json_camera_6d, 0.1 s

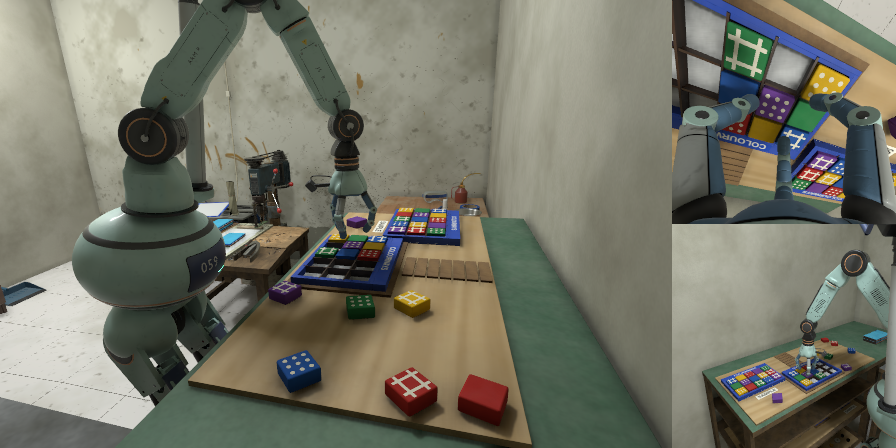R 34 11 955, 5 96 29, 40 -28 87, 65, tips 0 -40 146, 35 20 146, -36 20 147. Base. Camera 366, -5 -96 -29
{"arm": {"position": [0.034, 0.011, 0.955], "rotation": [-0.913, -0.073, 0.401, 0.404, -0.283, 0.870], "gripper": 0.065, "thumb": [0.000, -0.040, 0.146], "index": [0.035, 0.020, 0.146], "middle": [-0.036, 0.020, 0.147]}, "base": [0.000, 0.000, 0.000]}

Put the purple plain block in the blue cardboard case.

{"arm": {"position": [0.042, -0.005, 1.006], "rotation": [-0.869, -0.100, 0.485, 0.492, -0.274, 0.826], "gripper": 0.065, "thumb": [0.000, -0.040, 0.146], "index": [0.035, 0.020, 0.146], "middle": [-0.036, 0.021, 0.147]}, "base": [0.000, 0.000, 0.000]}
